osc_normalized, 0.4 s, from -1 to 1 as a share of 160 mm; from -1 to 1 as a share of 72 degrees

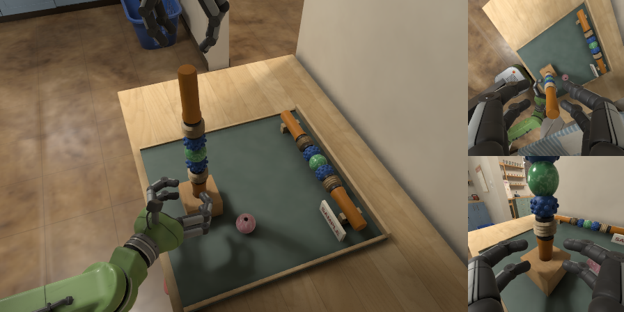R 615 -22 102, 73 66 -18, 67 -74 0, 50, tips 19 -33 132, 18 33 132, -18 33 132, -18 -32 132. L 657 58 412, 0 0 -100, 83 -56 0, 50, tips 18 33 146, 18 -33 146, -18 -34 146, -18 33 146. Base. Camera 541 -460 731, 23 61 -76, 94 -35 1

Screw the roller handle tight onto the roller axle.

[-0.188, -0.194, 0.201, -0.066, 0.081, -0.093, 0.21, 0.000, 0.000, 0.000, 0.000, 0.000, 0.000, 0.000, 0.000, 0.000, 0.000, 0.000, 0.000, -0.001, -0.003, 0.001, 0.000, 0.000, 0.000, 0.20, 0.000, 0.000, 0.000, 0.000, 0.000, 0.000, 0.000, 0.000, 0.000, 0.000, 0.000, 0.000, 0.000, 0.000, 0.000]
